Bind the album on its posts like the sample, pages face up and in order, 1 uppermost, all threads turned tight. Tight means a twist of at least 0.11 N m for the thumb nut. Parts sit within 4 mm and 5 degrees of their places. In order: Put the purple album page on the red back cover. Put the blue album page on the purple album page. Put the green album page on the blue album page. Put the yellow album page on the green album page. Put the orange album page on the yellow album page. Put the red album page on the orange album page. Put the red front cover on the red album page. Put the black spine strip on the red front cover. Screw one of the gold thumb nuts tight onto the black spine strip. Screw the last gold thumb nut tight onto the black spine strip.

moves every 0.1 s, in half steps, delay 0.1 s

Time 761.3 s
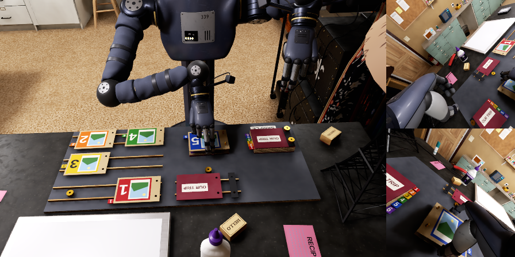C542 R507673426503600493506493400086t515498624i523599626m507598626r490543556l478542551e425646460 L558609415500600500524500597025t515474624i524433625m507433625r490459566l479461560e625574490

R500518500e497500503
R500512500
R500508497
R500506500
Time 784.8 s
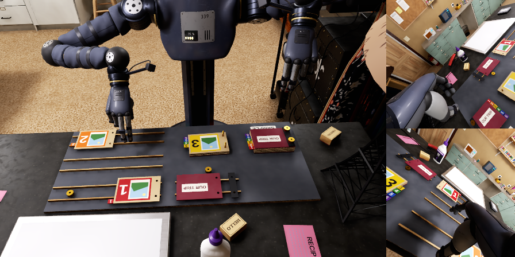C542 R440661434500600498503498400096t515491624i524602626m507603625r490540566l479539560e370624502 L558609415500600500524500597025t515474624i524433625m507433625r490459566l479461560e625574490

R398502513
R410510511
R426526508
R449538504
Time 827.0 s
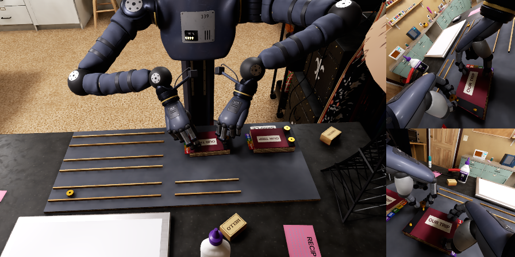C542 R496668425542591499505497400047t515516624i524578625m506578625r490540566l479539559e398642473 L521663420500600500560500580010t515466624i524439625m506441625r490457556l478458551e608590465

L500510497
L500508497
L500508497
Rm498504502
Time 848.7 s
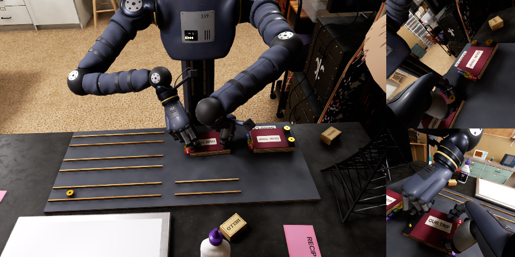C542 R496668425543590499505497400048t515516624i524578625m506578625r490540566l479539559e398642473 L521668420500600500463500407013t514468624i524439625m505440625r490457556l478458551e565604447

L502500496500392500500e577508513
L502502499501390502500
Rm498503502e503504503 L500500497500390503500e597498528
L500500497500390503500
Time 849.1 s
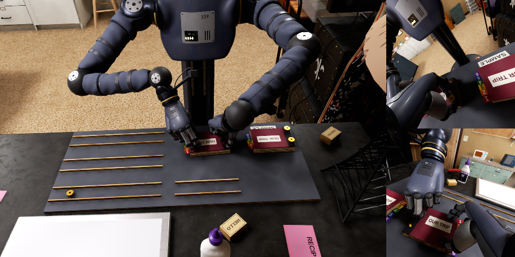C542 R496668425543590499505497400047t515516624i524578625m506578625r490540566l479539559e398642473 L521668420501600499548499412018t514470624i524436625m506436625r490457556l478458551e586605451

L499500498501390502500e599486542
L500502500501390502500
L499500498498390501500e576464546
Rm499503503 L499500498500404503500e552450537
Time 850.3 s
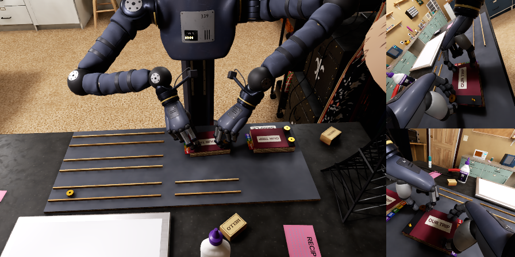C542 R496668425543590499505497400048t515516624i524578625m507578625r490540566l479539559e398642473 L521668421500600500577500563018t514470624i523437625m506436625r490457556l478458551e604581464

L499502496500464500500
L499502496500474500500
L499502496500486500500t501501500i500499500m500499500r500502504l501502502
Lt501502500i500498500m501498500r500501503l501502505
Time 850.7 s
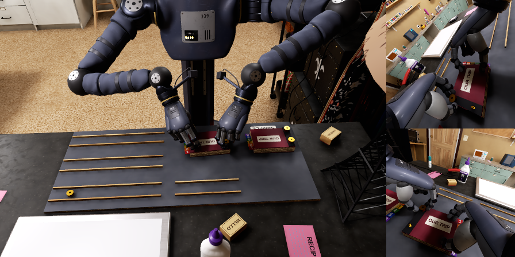C542 R496668425542591499505497400047t515516624i524578625m507578625r490540566l479539559e398642473 L521668420500600500561500579018t514470624i523437625m506436625r490457556l478458551e605585464

Lr500502507l500501504
Lt500501501l500501503
Lt500497501i500503501m500504501r500501506l500501505
Rm497503502
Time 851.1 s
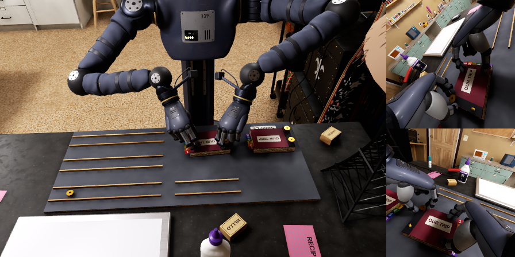C542 R496668425542591499505497400047t515516624i524578625m507578625r490540566l479539559e398642473 L521668420500600500560500580022t515472624i523435625m506435625r490459562l478460555e605586464

L500502497500502500500t500495500i500504500m500505500
L500502497500506500500t501493498i500504498m500504498
L500502497500514500500t502483494i499508497m500507496r500500497l501499498
Rm498503503 L500502500502528499500t502477491i498511496m499510495e491474502
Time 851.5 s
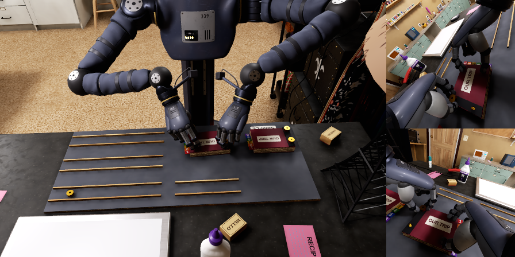C542 R496668425543591499505497400047t515516624i524578625m506578625r490540566l479539559e398642473 L521668420500600500562500579014t515468625i524439625m506439625r490459566l478461560e605586464

L500500500502538499500t502475490i498512496m499511495r500500497l501499497
L499500498500542500500t502474489i498514495m499512494r500500497l501500497
L499500496500542500500t502482494i498511497m500508497r500500497e504502502
L499500496500546500500t502483494m500507497r500500497l500500498
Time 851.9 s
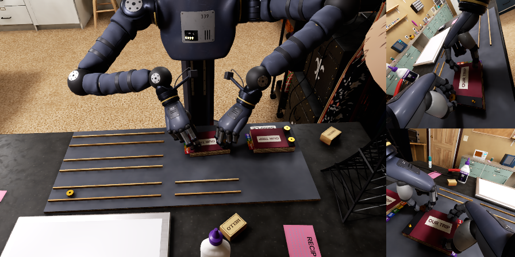C542 R496668425543590499505497400047t515516624i524578625m506577625r490540566l479539559e398642473 L521668420501600500582500557009t514465623i524439625m506442624r490459562l479460556e604581464

L499500498500550500500t503485495i498510497m500503499r500500497l500500498
L499502498500552500500t502487496i499508497m500502499l500500498
L499502498501554502500t502489497i499507498m500501500r500499497l500499498
Rm499504502 L500500500501562502500t501491498l500499498
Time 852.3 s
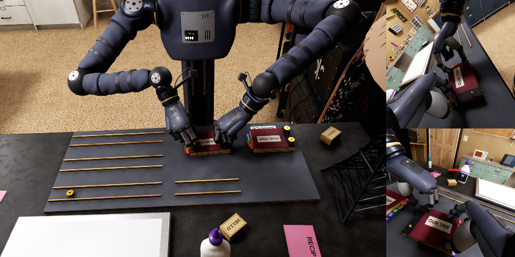C542 R496668425542591499505497400047t515516624i524578625m506577625r490540566l479539559e398642473 L521668420500600499597500524010t515466624i524439625m506442624r490460559l479460553e607594463

L500502500500580500500m501501500e471548475
L499502498502596499500t501494498i499507498r499499499l500499499
L499502498502604499500t501495498i499505498m501501499
Rm498504502 L500502500500606500500t501496498r499498499e416520456
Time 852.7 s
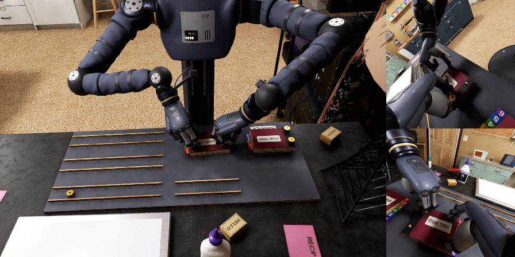C542 R496668425542591499505497400047t515516624i524578625m507578625r490540566l479539559e398642473 L521668419500600500592500462011t514466624i524438626m506441625r490458557l478459551e597604456

L502502499500606500500r500499500
L502502499499606498500t502492498i499506498e406502467
L502502499499604498500t502487496i499509497m499505498
L503500497500604497500t503482494i499511496m499507497e412492480
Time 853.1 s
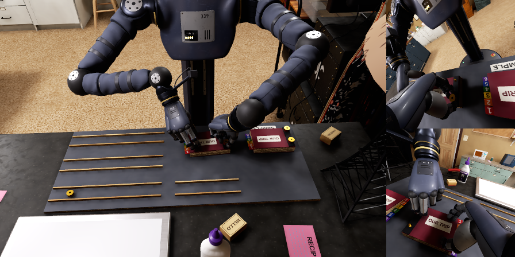C542 R496668425543591499505497400047t515516624i524578625m507578625r490540566l479539559e398642473 L521668420499600499537500407012t515466624i523438625m507440625r490457557l478458551e577605449

L503500497500606497500
L503500497502594499500r500500499
L503500497502566499500t503481493i498511496m500507497e468490496
Rm497504503 L503500497499540498500t504479492i498512496m500508497
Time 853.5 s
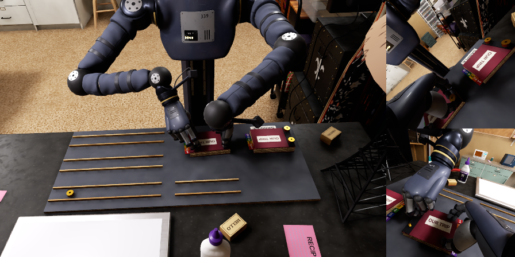C542 R496668425543590500505497400048t515516624i524578625m507578625r490540566l479539559e398642473 L520668420499600500466500406011t514466624i524439625m506441624r490457556l478458551e564604447

L503500497499518498500t504477491i498513495m500509496
Lt504478492i498513496m500508497r500499500
Lt504479492i498511496m500507497
Lt504481493m500506497
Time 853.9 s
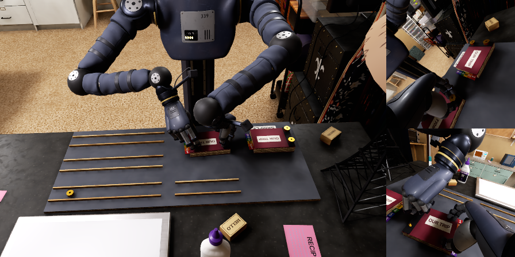C542 R496668425543590499505497400047t515516624i524578625m506578625r490540566l479539559e398642473 L520668420500600500454500411010t514466624i524440625m506441624r490457556l478459551e563603447

Lt503489496i498506498m500504498
Rm498504502 L505502496500496500500t500498500i500501500m500501500
L505500496500478500500t500501500i500499500m500499500
L503500497498436501500t500502500i501497500m500498500e533504501
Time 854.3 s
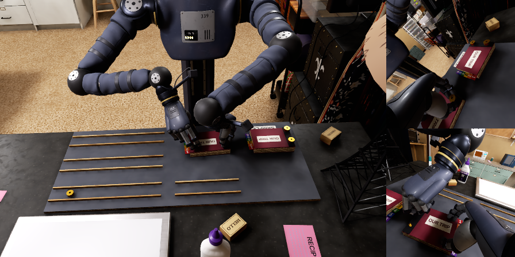C542 R496668425543590499505497400048t515516624i524578625m506578625r490540566l479539559e398642473 L521668420500600500459500409013t513468624i524439625m506440625r490457556l478459551e564604447

Rm498503502 L503502497498404501500t501503500i500496500m500497500
L503500497501392502500e576510512
L502500499501390502500i500499500m500499499
L500500497501390502500e594500525
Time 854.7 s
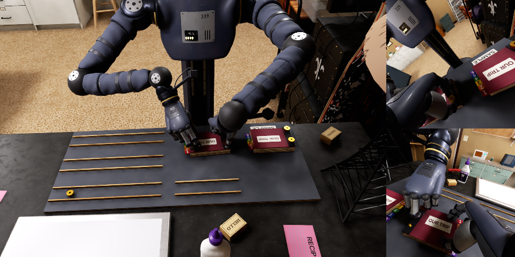C542 R496668425543590499505497400047t515516624i524578625m506578625r490540566l479539559e398643473 L521668420501600499533499405019t514470624i524435625m506437625r490457556l478459551e578606449

L500500497500388503500
L500500500500388503500e602488540
L500502500500390503500
L499500498501390502500e583472548
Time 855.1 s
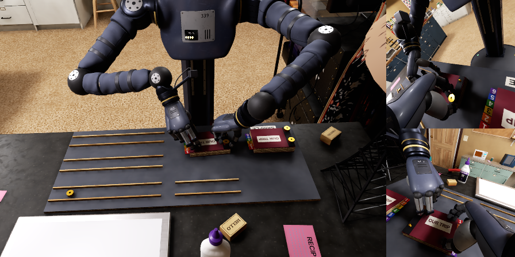C542 R496668425542591499505497400047t515516624i524578625m506578625r490540566l479539559e398642473 L522668420501600499587498450020t514470624i524436625m506436624r490457556l478459551e594604455

L499498498500396503500
L497498500500414503500e536440530
Rm498504503 L497498500500430503500e509428516
L499500498500438503500
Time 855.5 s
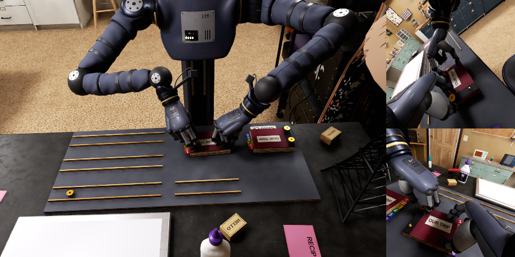C542 R496668425542591499505497400047t515516624i524578625m506578625r490540566l479539559e398642473 L521668420501600499597499524019t514470624i524436625m506436624r490457556l478459551e606591463

L499502498500446503500t500501500m500499501r500501502l500501501e478422505
L499502498501452502500t501501500i500499500r500501503l500501504e469432500
L500500500503456500500i499499500m500498501r500502506l500501503e483466501
L498502501502458499500t501501500r500501504l501501506e503504500
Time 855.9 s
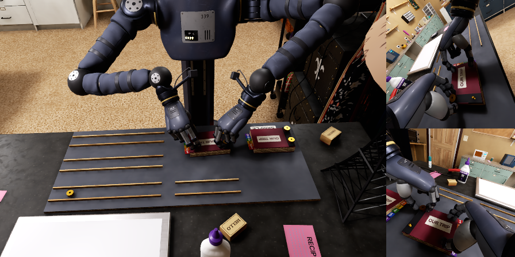C542 R496668425543590499505497400047t515516624i524578625m506578625r490540566l479539559e398642473 L521668420500600500584500554021t514471624i524435625m506435625r490458559l478460553e603579464

L499502498500458500500r500500504e517534499
L500502494498462501500r500500502
L500502494498468501500r500500502l500500502
L499502496500480500500r500500502
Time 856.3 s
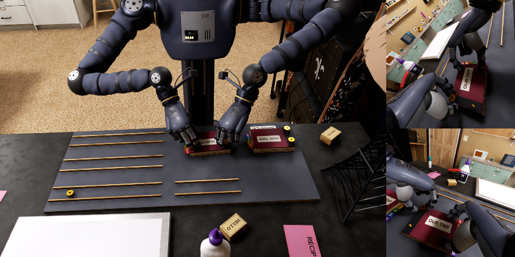C542 R496668425542591499505497400047t515516624i524578625m506578625r490540566l479539559e398642473 L521668420500600500563500578022t515472624i523435625m506434625r490459564l479460559e605584464

Lr500500502
Lr500501501
Lr500501501
Lt500499500i500501500m500502500
Lt500496500i500504500m500505500
Rm498504502 L499502498m500505500
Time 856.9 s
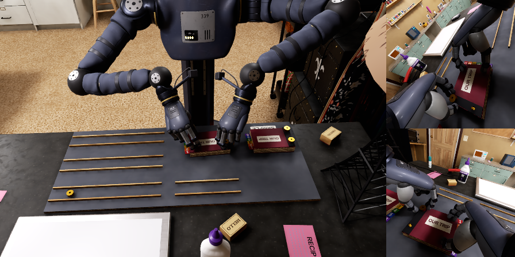C542 R496668425543591499505497400047t515516624i524578625m506578625r490540566l479539559e398642473 L521668420500600500560500580020t515471624i523436625m506436625r490460566l479460559e605585463

L499502498500504500500t500496500i500504500m500504500
L499502498500508500500t501495499m500502499
L500502497502520499500t502483494i499508497m500507496r500500498l500500498e494482502
L502502499503534500500t504472488i498513495m499513493r500500497e490468503
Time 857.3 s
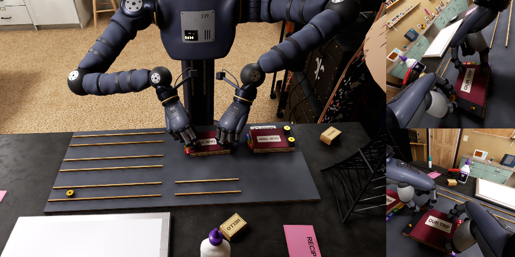C542 R496668425542591499505497400047t515516624i524578625m506578625r490540566l479539559e398642473 L521668420500600500564500577013t515467624i524438626m506440625r490460566l479460559e605585464

Rm499504502 L500502497501540502500t503474489i498514495l501500497
L500500497500542500500t503474489i497515494m499513494r500500497
L499500496500542500500t502475489m500512495r500500497l501499498e511520501
L499500496500546500500t501477490i497514495m501511495l500500498
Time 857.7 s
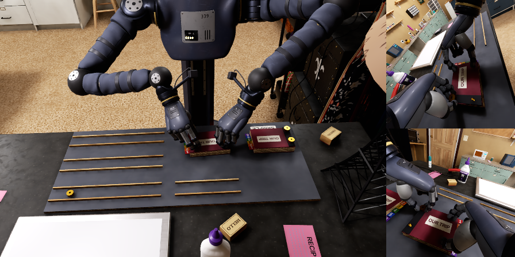C542 R496668425543591499505497400048t515516624i524578625m507578625r490540566l479539559e398642473 L521668420501600500586499551009t517465623i523439625m505442624r490460562l479460556e604581464

L500500497500550500500t500478491i498512496m501508497r500500497l500500498
L499500498500554500500t499481493i499510497m500507497l500500498
Rm498503503 L499500498500556500500t498484494i499509497m500506497r500499497l500499498
L499502498500570500500t498487495i499508497m500505497l500499498
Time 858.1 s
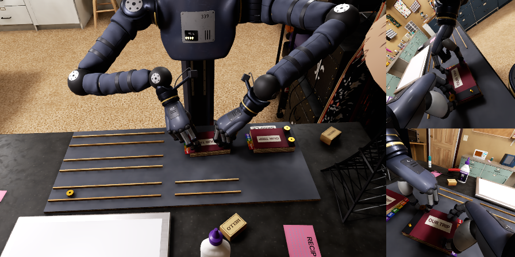C542 R496668425542591499505497400048t515516624i524578625m507578625r490540566l479539559e398642473 L521668420501600500599499514010t516465623i524439625m506442625r491459559l479460553e607595463

L500502497500588500500t498490496i499507497m500504498l500499498e461546470
L500502497500600500500t498491497i499506498m500505498r499499498
Rm497503502 L499502498500604500500t499488496i498508498m500507498l500499499
L499500498500604500500t500481493i498511496m500509496r499499499e415516459
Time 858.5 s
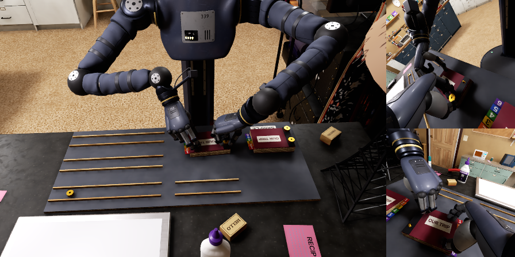C542 R496668425542591499505497400047t515516624i524578625m507578625r490540566l479539559e398642473 L521668420500600499589500454010t515465623i524439625m506441625r490458557l478459551e600603458

L500502497502606499500t501480492r500499499
L500502497500606497500t500481493e402498468
L500500500499604498500t500483494i498509497r500499500
L502500499500604500500t500484495i498508498m500507497
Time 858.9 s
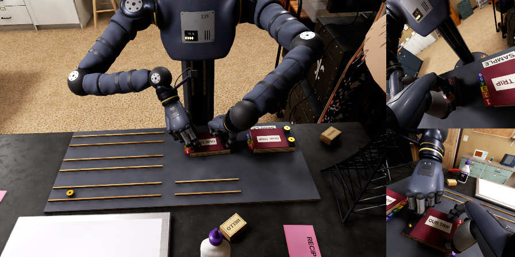C542 R496668425543590499505497400047t515516624i524578625m506578625r490540566l479539559e398642473 L521668420499600499520499402009t514465623i524440624m506441624r490457556l478458551e576605448

L502500499502604499500e426490487
L500500497500584497500t501485495i498507498m500506497
L500500497500556497500t501487496i498505498m500505498
L502500499500530500500t501490496m500504498
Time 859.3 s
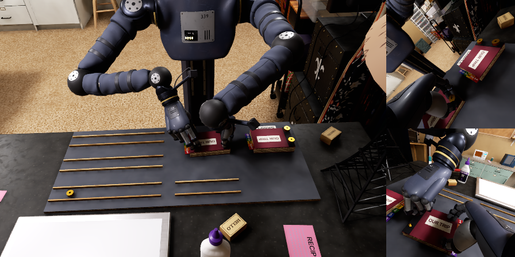C542 R496668425543590499506497400048t515516624i524578625m506578625r490540566l479539559e398642473 L521668420500600500462500407010t514466624i524440625m506441625r490457556l478458551e565604447

Rm498503503 Lt501491497i499504498m500504499
L502502499500502500500
Lt501488496i499506498m500505498
Lt501486495i499507498m500506497
L502500499502498499500t500494498i499503499m500503499
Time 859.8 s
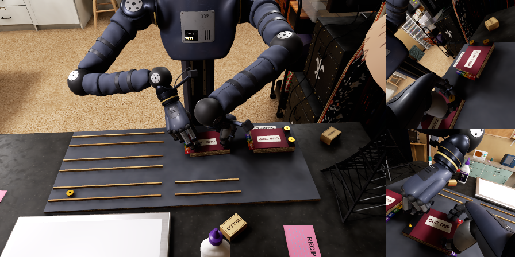C542 R496668425543590499505497400047t515516624i524578625m506578626r490540566l479539559e398642473 L521668420500600500454499411011t514466624i524440625m506441625r490457556l478458551e564603447

L502500499500494500500t500501500i500499500m500499500
L500500497500464500500t500502500i500498500m500498500
L502500496500422500500t500503500i500497500m500496500e537506503
Rm498503502 L503500497500398500500i500497500
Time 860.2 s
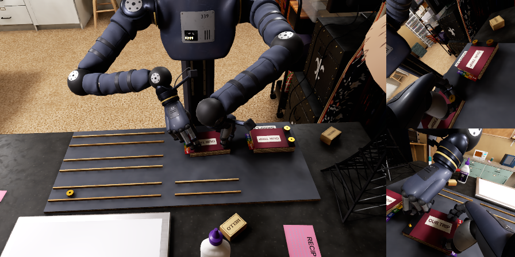C542 R496668425543590499505497400047t515516624i524578625m506578626r490540566l479539559e398642473 L521668420500600500473500404015t514468624i524438625m505439625r490457556l478458551e567604447

Re500504503 L503500497500394500500t500502500m500498500e580506514
L502502499501392502500t500501500i500499500m500499500
Rm499503502 L499502498500392503500e597498528
L499502498500392503500m500499500
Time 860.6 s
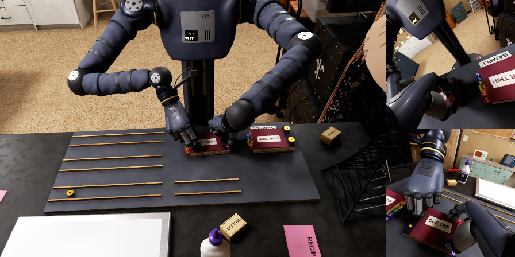C542 R496668425543590499505497400047t515516624i524578625m506578626r490540566l479539559e398642473 L521668420501600500551499414019t514470624i524436625m505436625r490457556l478458551e586605451

L499500498500392500500t501501500m500498500r500500503l500500503e596486542
L500500500500392500500i500499500r500501504l501502505e586474545
Rm498503502 L500500500498392501500m501499500r500502507l501503504
L499500498498406504500l501502504e548448535
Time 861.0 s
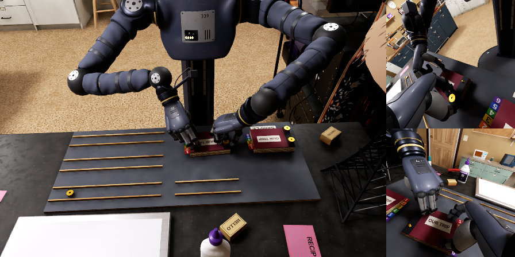C542 R496668425542591499505497400047t515516624i524578625m507578625r490540566l479539559e398642473 L521668420502600500598498478021t515471624i524435625m506434625r490458559l478459555e604600461

L499500498500426503500r500501504l500501503
L499502498500436500500r500501503e500428513
L499502498500440500500t500501500r500500502l500500502
Rm498503502 L499500498498450501500t500501501
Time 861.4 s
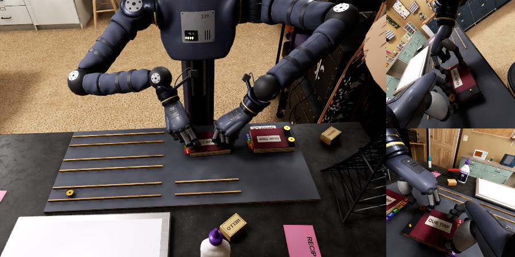C542 R496668425542591499505497400047t515516624i524578625m507578625r490540566l479539559e398642473 L521668420501600500594499534021t515471624i524435625m506434625r490460565l478461558e605584464

L500500500500458500500r500500501e472442501
L498502501503460500500e487476500
L499502498501458502500e508514501
L499502496500458500500e520538499
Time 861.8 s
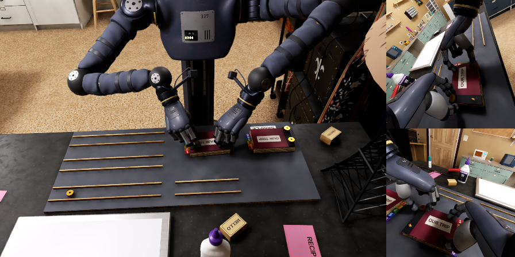C542 R496668425543590499505497400048t515516624i524578625m507578625r490540566l479539559e398642473 L521668420501600500581499559023t515472625i524435625m506434625r490460566l478461559e601577464

L499502496500464500500
L499502496500472500500
L500502497500484500500
L500502497500494500500
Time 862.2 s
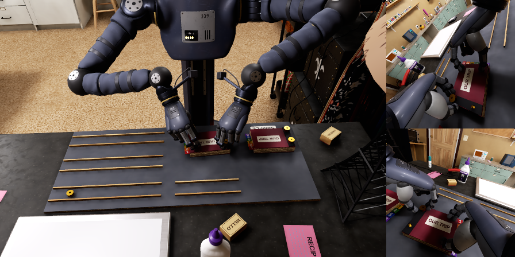C542 R496668425542591499505497400047t515516624i524578625m506578625r490540566l479539559e398642473 L521668420500600500562500578022t515472625i524435625m506434625r490460566l478461559e604583463

hold
hold
Lt500494500i500503501m500505500
hold
L500502497500504500500i500504500m500505500
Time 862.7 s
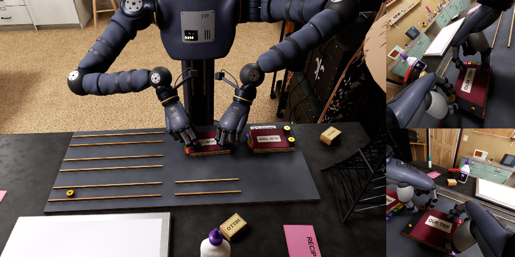C542 R496668425542591499505497400047t515516624i524578625m506578625r490540566l479539559e398642473 L521668420500600500560500580021t515471625i524435625m506435625r490460566l478461559e604584463

L500502497500512500500t501495499m500502499
L499502498500524500500t501488496i499506498m500505498r500500498l501500498e491476502
L499502498502534499500t502481493i498509497m499508496r500500497
L499502498502540499500t501483494i499508497m499507497l501500497
